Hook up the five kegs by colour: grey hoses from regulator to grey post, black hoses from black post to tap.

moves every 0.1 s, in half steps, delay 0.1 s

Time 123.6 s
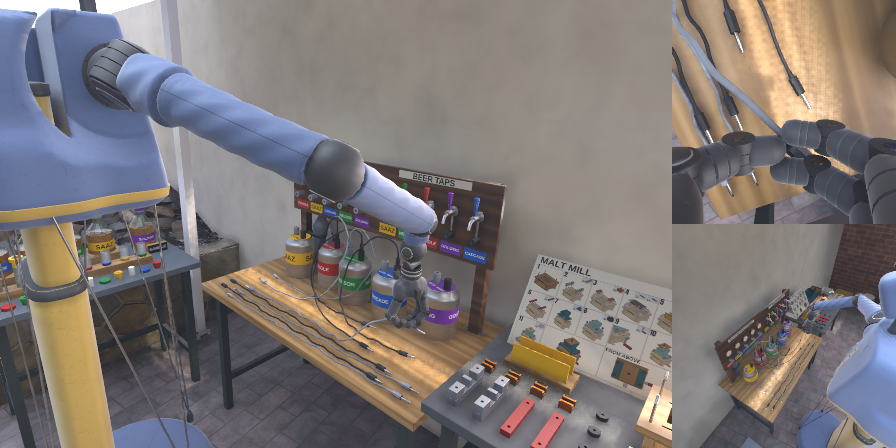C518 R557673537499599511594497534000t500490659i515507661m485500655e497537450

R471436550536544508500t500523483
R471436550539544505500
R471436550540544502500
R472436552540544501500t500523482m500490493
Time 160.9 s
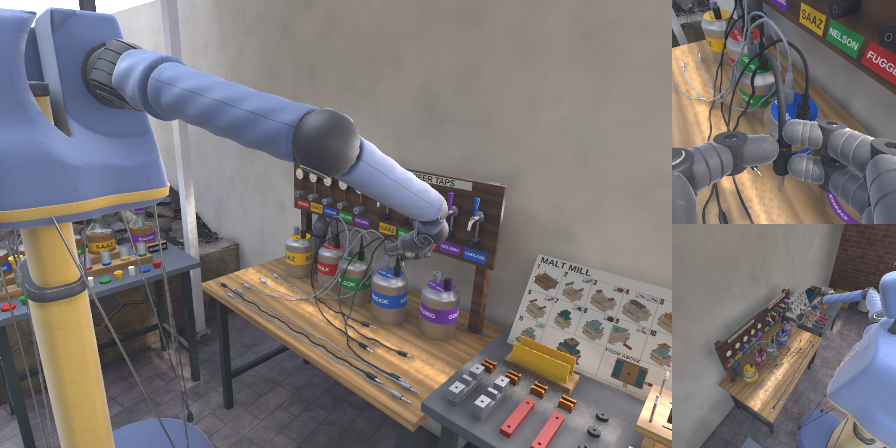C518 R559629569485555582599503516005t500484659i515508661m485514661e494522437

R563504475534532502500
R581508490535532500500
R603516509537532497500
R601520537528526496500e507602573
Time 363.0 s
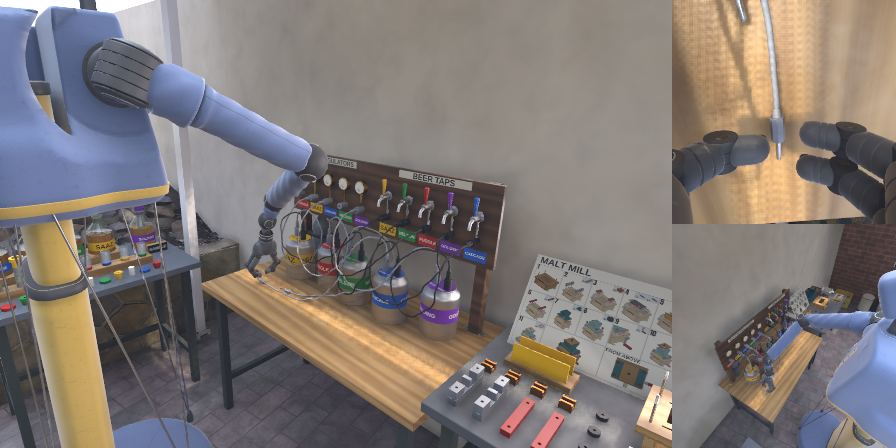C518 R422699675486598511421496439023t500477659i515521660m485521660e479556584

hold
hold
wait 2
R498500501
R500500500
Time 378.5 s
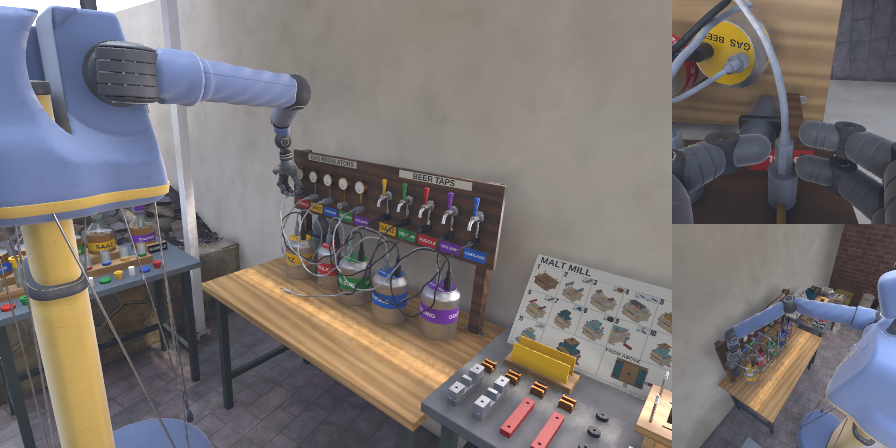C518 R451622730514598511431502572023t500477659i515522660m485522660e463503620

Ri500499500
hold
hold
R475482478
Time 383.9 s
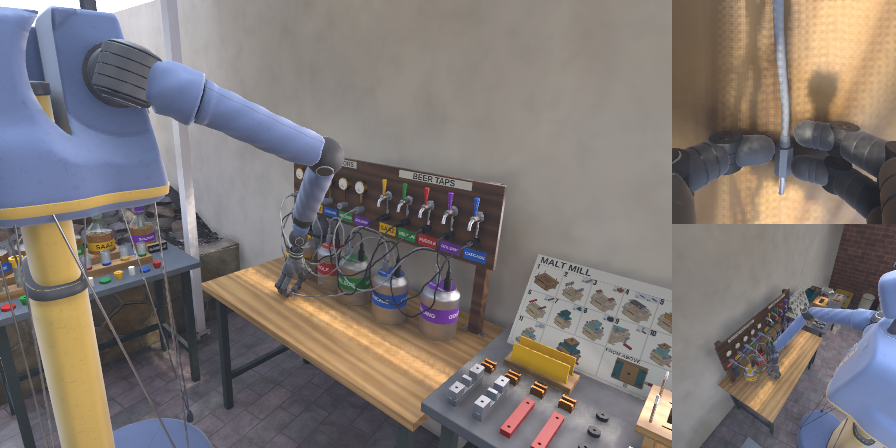C518 R454710653485598508439497421013t500481658i515517660m485516660e491549571

Rt500499500i500495500m500500499
R498498501i500495500m500501500
Ri500495500
Ri500494500
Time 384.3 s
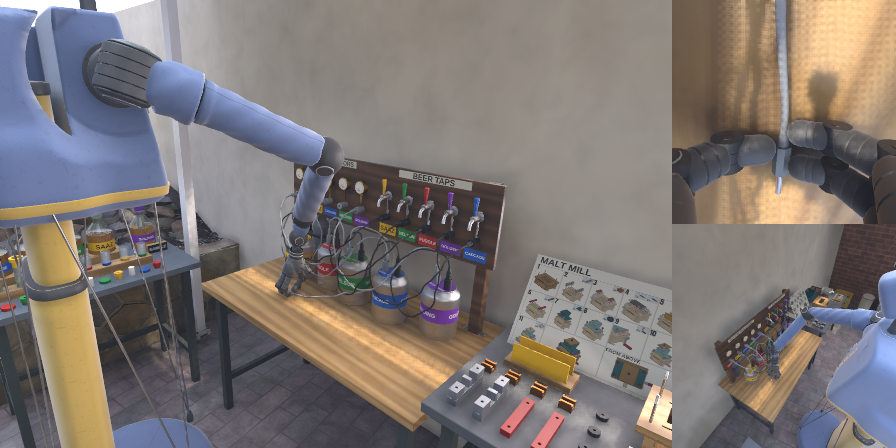C518 R454710653485598508439497421010t500481659i515511660m485515660e491549571

Rt500502500i500499500
Rt500511495i500493496m500492496
Rt500519489i500487491m500485492
Rt500524484i500481487m500480488
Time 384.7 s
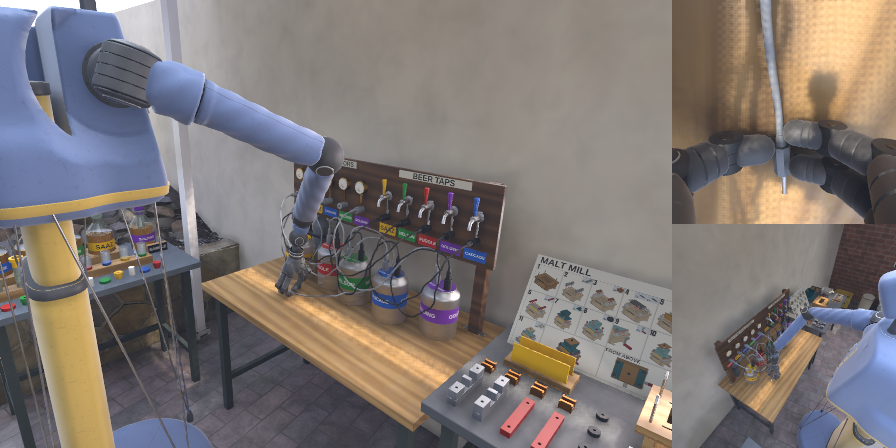C518 R454710653485598508439497421008t500482659i515509661m485515660e491549571

Rm500480488
Rt500523484
Rt500523484i500481487
Rt500521486i500483489m500482490
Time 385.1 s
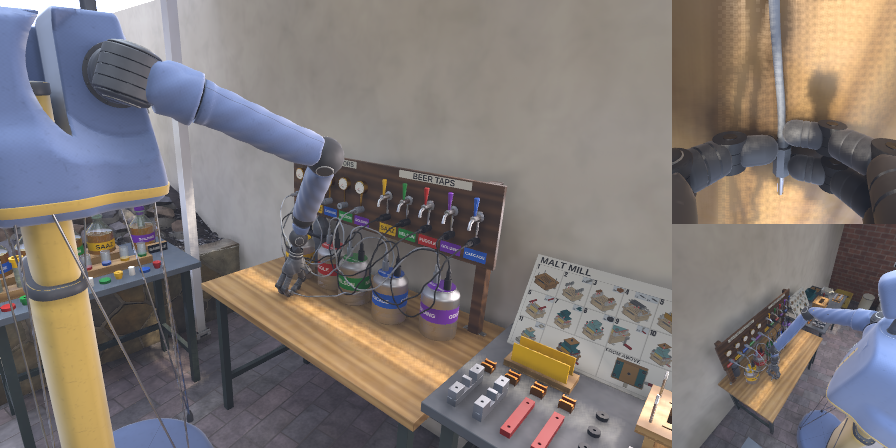C518 R454710653485598508439497421006t500484659i515508660m485514660e491549571

Rt500518489i500485491m500484492
hold
hold
R495464497
R489430491e526454490
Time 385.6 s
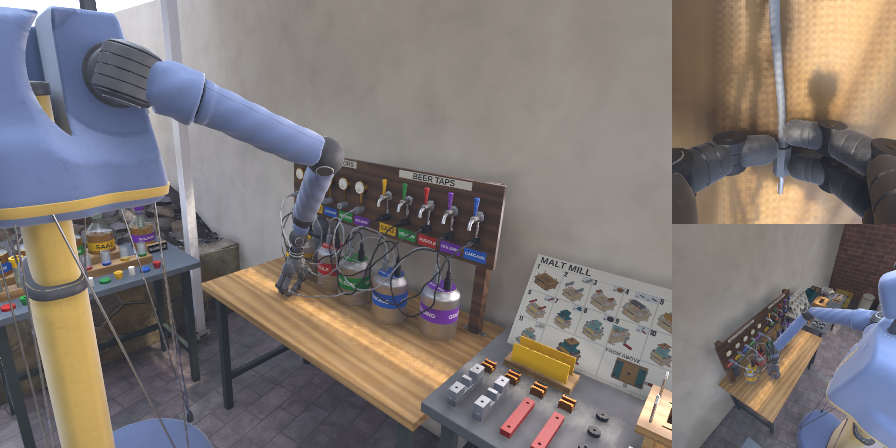C518 R454710653485598508439497421006t500484659i515508660m485514661e491549571

R466412471t500519488i500484491m500483491
R442414444498500501500t500521486i500482489m500482489
R434416432498506501500t500522485i500481488m500481488
R438414433500516500500t500524483i500479486m500479487e534462448
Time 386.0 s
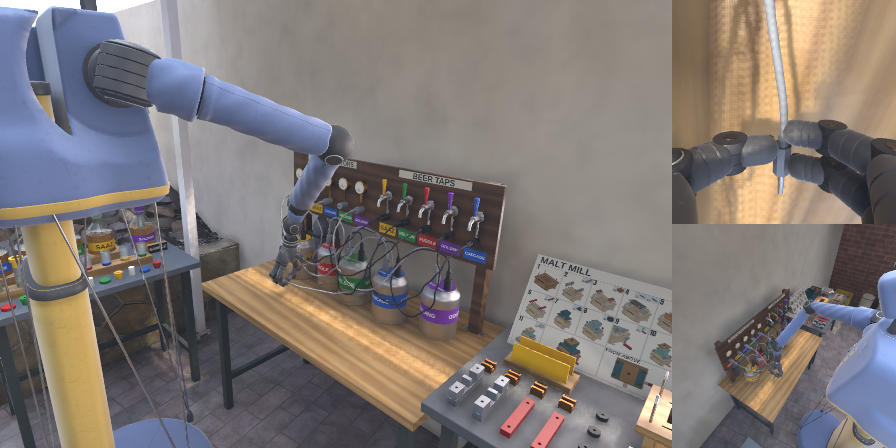C518 R447693647485599508439497421005t500484659i515508661m485514661e498538564

R471412461501534502500e531464449
R508408493501550502500e527464452
R531412512498558501500t500525483
R542416521498560501500
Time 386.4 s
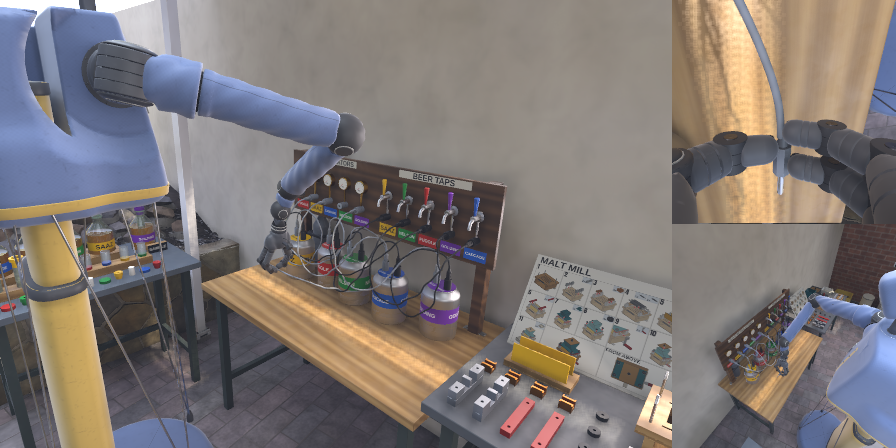C518 R441673638488598513422498438005t500484659i515508661m485514661e506529553

R545420526500558500500
R543420525502558499500e512464484
R545418524499558498500
R543418525499556498500
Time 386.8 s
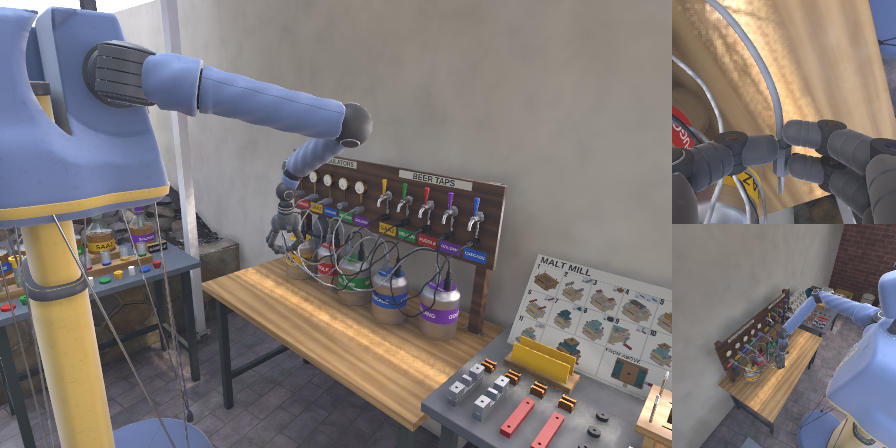C518 R452655643495598517402499480005t500484659i515508661m485514661e509522547

R544418527499558498500
R544420527499558498500
R544420527499560498500e501458516
R546422528499558496500e499456523
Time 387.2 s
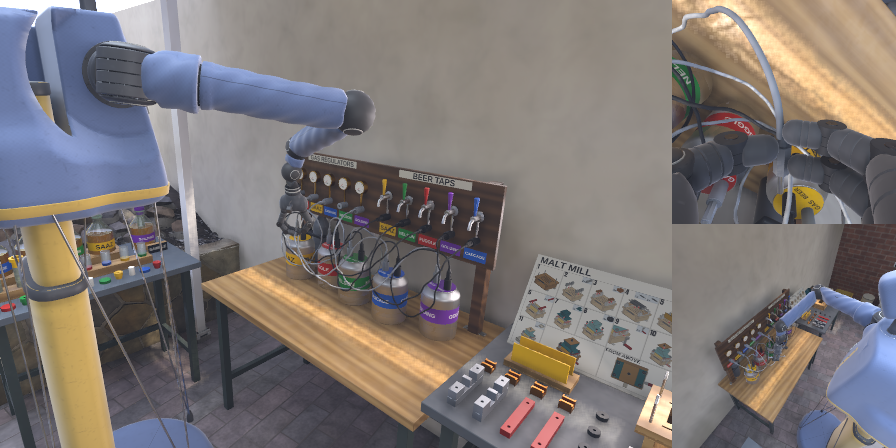C518 R463638648504598518403499524005t500484660i515508661m485514661e511514547

R556424540497558497500e495458533
R566434551498554499500e491468538
R576460565499540498500e487484541
R575490569499524498500e483496549
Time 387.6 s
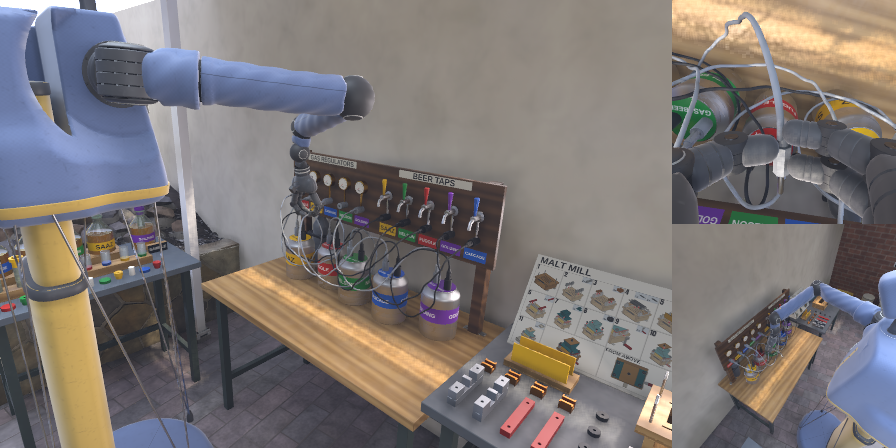C518 R476622657512598513422501563005t500484660i515508661m485514661e510504553

R565506562499512498500
R545510547
R522506525
R502500506
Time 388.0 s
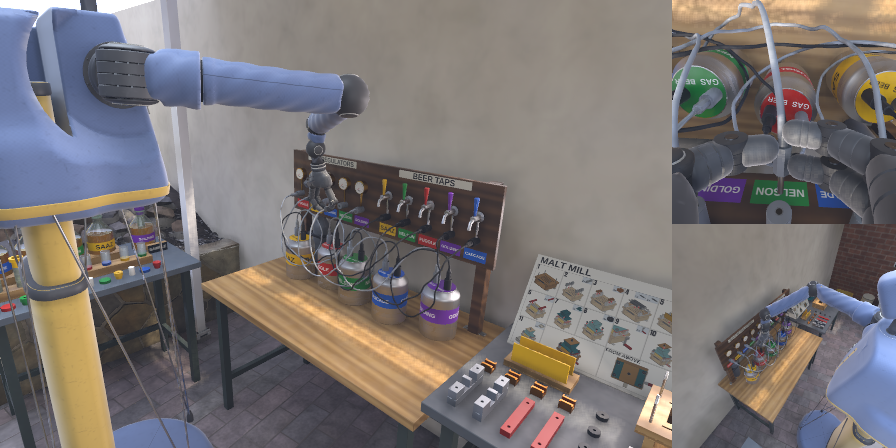C518 R491622670513598511430502572005t500484660i515508661m485514661e507504562

Rt500523483i500480487m500479487
Rt500520486i500483489m500481489
Rt500518488i500485491m500483491
hold
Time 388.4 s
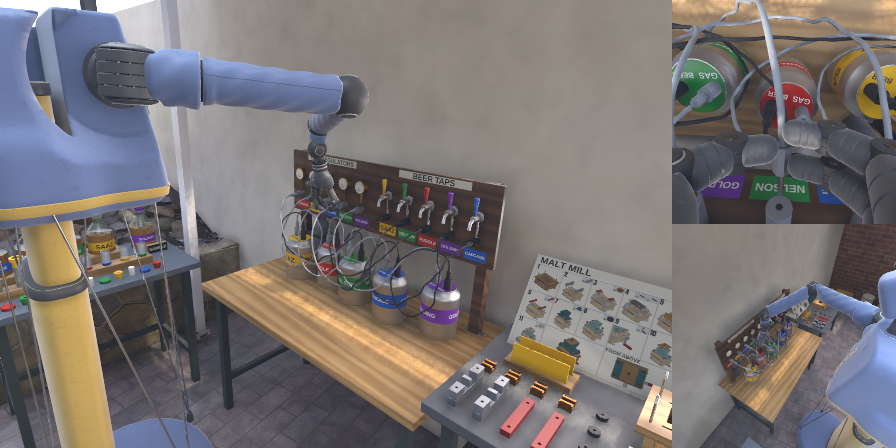C518 R491622671514598512430502571005t500484660i515508661m485514661e507505562

hold
R496498501
hold
hold
hold
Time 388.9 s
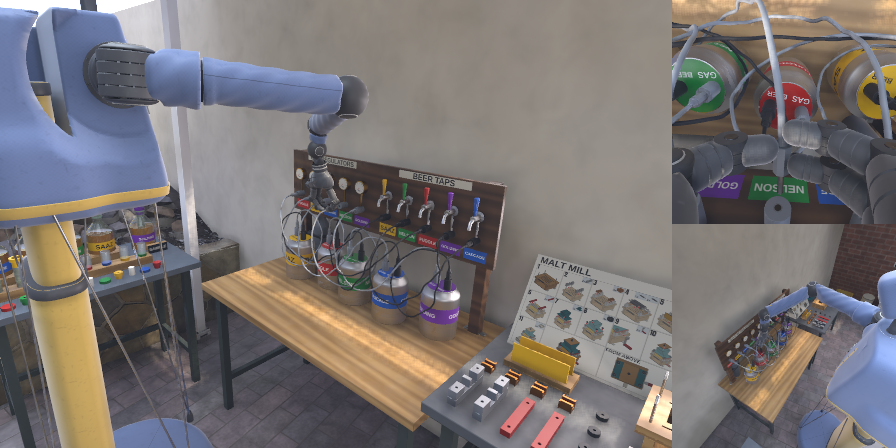C518 R491623671514598512430502571005t500484660i515508661m485514662e507505562

R509496510498500501500
R518492518
R515492516
R510496512
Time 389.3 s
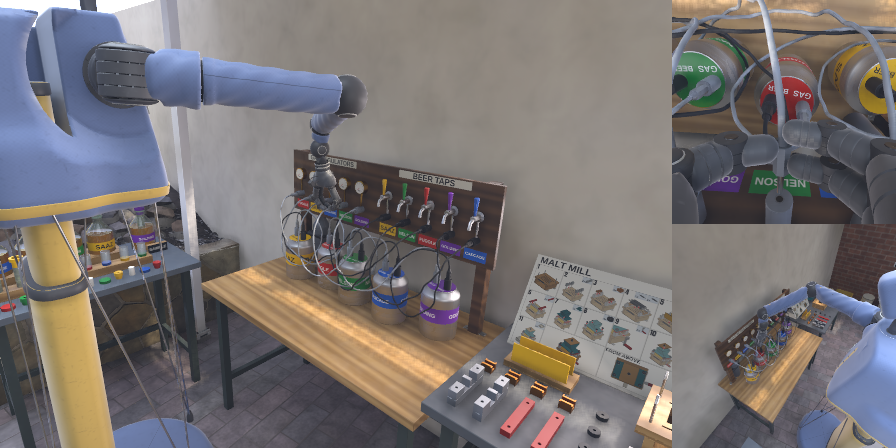C518 R494622674514598511430502571005t500484660i515508661m485514662e506505564

R505498509500500500500
R504496507
R502496506
Rt500520487i500483490m500482490
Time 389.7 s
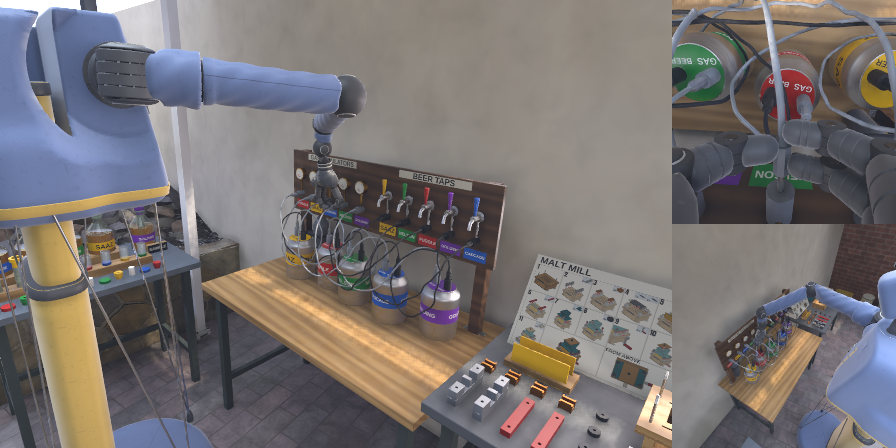C518 R496622675513599511430502571005t500484660i515508661m485514662e505505565

Rt500522485i500482489m500480488
Rt500519487i500484490m500483490
hold
hold
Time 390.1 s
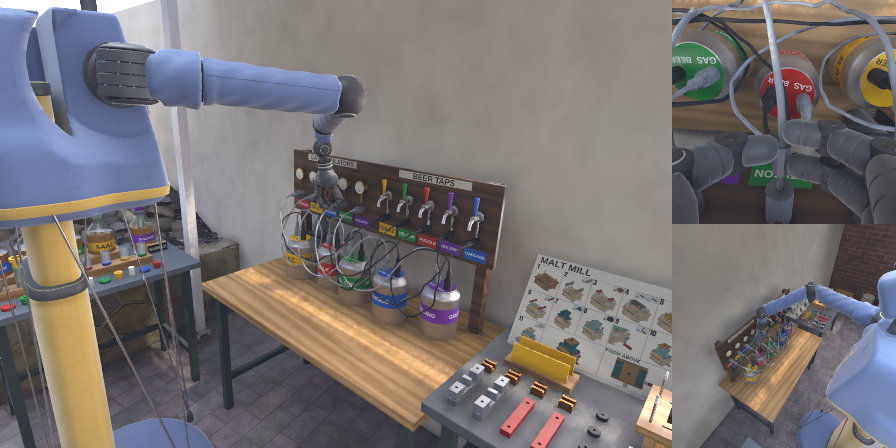C518 R496622676513599511430502571005t500484660i515508661m485514662e505505565

R498496499
hold
Rt500520486i500483489m500482489
Rt500522485i500481488m500480488
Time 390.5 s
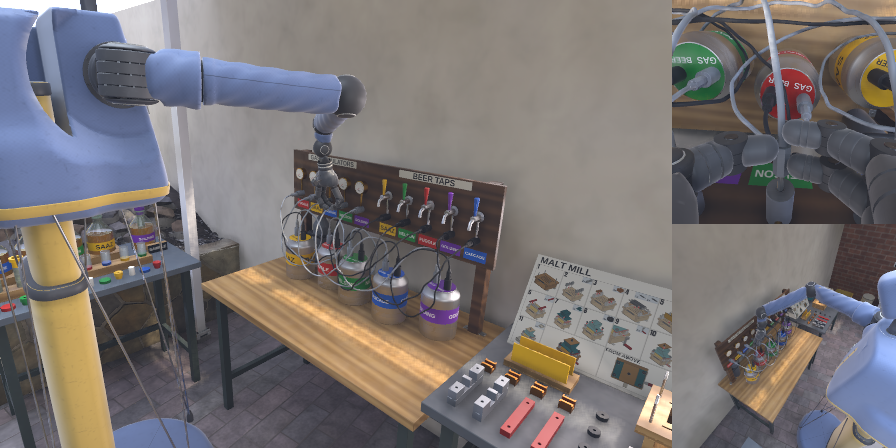C518 R496622676513599511430502571005t500484660i515508661m485514662e505505565

Rt500524483i500480487m500479487
Rt500525482i500479486m500478486
hold
R501496502
R507496508
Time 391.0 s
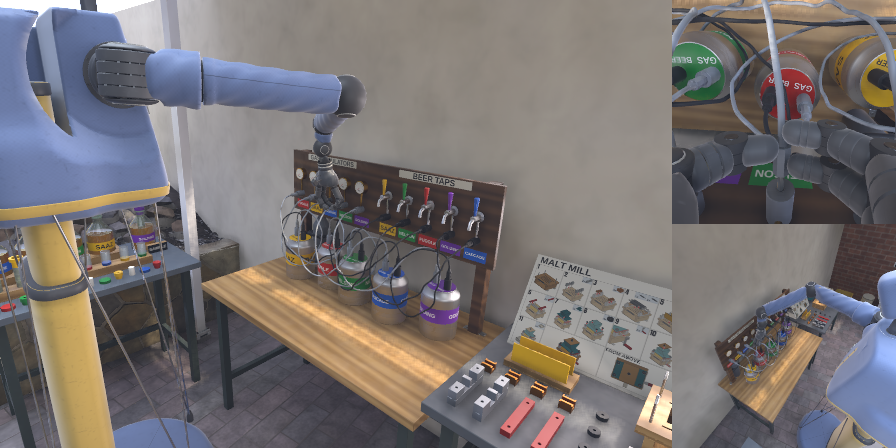C518 R496622676513599511430502571005t500484660i515508661m485514662e505505565

R510496514
R516494518
R519496521
R521496523e491498519
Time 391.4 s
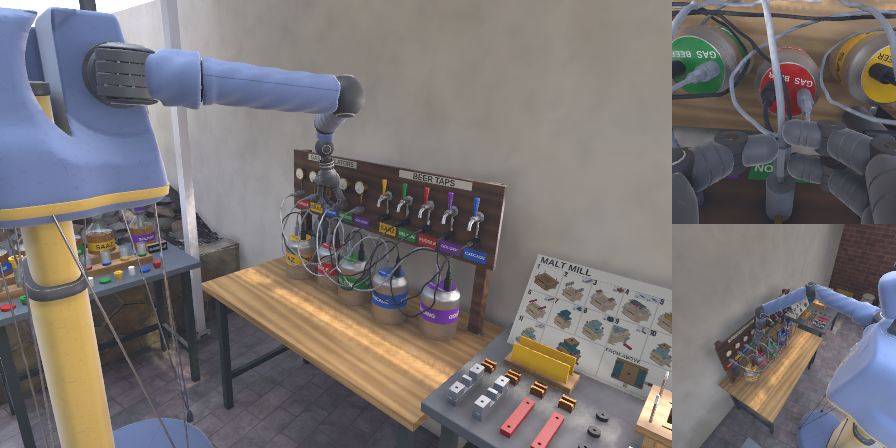C518 R498622677513599510429502571005t500484660i515508661m485514662e505505567

R524496524e491498519
R518498520e494500514
R515498514
hold
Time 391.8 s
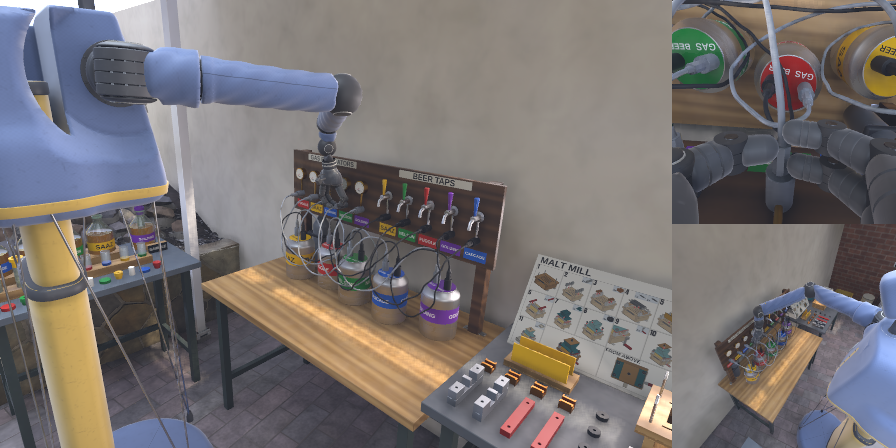C518 R500622680513599510429502571005t500484660i515508661m485514662e503504570

R512498511
R504498505
R502498501
hold
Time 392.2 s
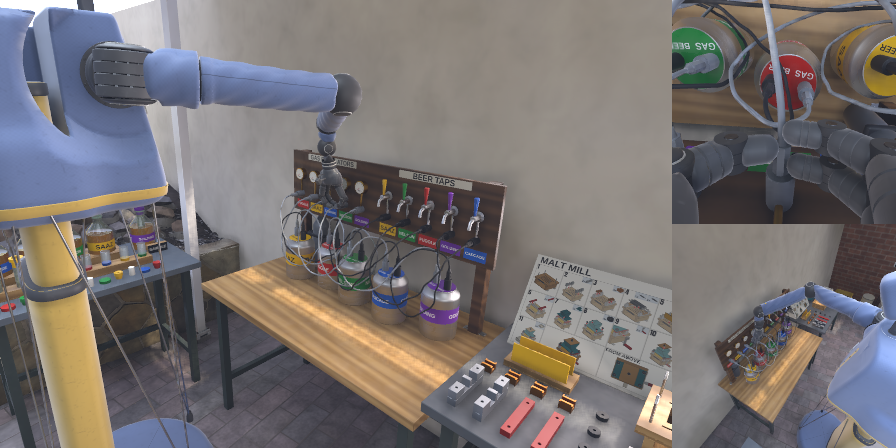C518 R500622680513599510430502571005t500484660i515508661m485514662e504504569

hold
Ri500479487
Rt500517488i500488491m500486490
Rt500503495i500503497m500499496
Rt500494498i500513499m500507498
Rt500492499i500514500m500508498
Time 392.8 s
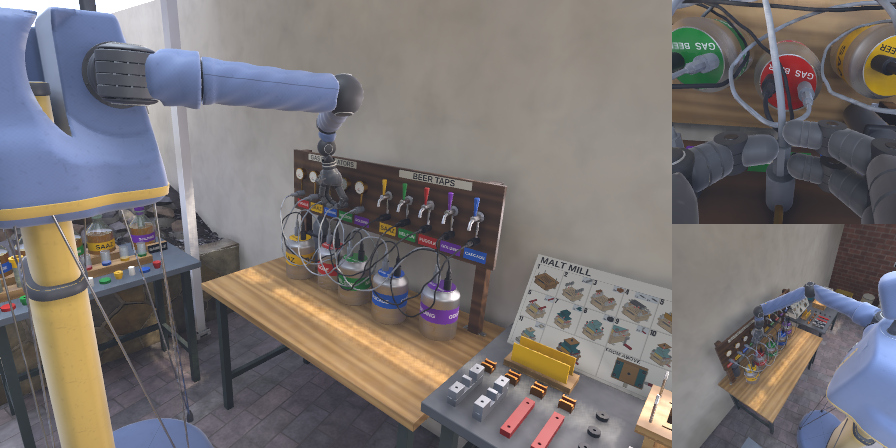C518 R500622680513599510430502571006t500484659i515509660m485514661e504504569

R499496502t500491501i500513501m500508500
Rt500496501i500505501m500504501
hold
Rt500501500i500499500m500499500
